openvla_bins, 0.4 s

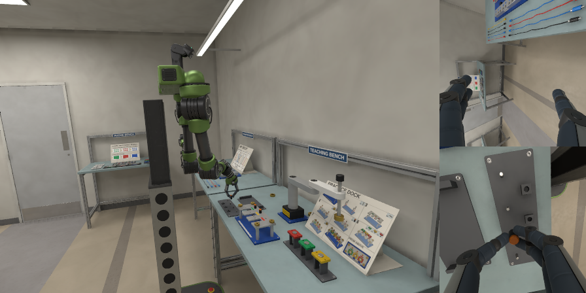R 84 356 1639, -1 99 15, -98 2 -18, 5, tips 0 -13 145, 12 9 146, -12 9 146. L -295 101 1939, -15 46 88, 17 89 -43, 126, tips 0 75 145, 12 -74 147, -12 -74 147. Base. Camera 1522, -6 -99 -16

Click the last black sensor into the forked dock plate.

162 111 62 128 125 128 0 128 128 128 128 128 128 128 128 128 128 128 128 128 128 128 255 128 128 128 128 128 128 128 128 128 128 128 128
